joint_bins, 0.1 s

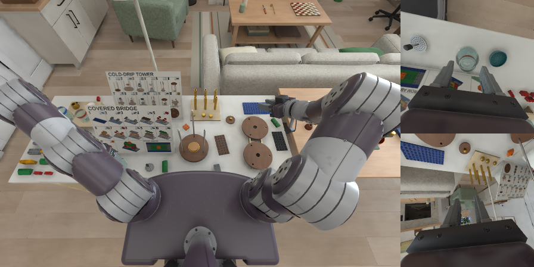R joints 37 -6 62 92 83 45 -137, 455 -286 1036, 66 39 -64, -50 87 1, 32. L joints 51 64 -11 126 -165 -1 113, 270 448 817, 1 0 -100, 0 100 0, 61. Torso joints 750. Base. Head 0 62. Camera 6 1 1607, 47 0 -88, 0 -100 0

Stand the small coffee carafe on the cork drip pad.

128 128 128 128 128 128 128 86 128 130 129 126 132 128 124 165 128 128 128 128 128 128
